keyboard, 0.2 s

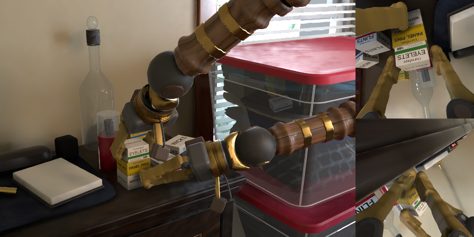R -55 344 703, -95 31 0, -22 -67 -71, 0. L -83 289 730, -35 77 54, -84 0 -55, 52. Camera 368, 0 31 95, 100 0 0

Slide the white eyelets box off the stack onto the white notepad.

L> x9
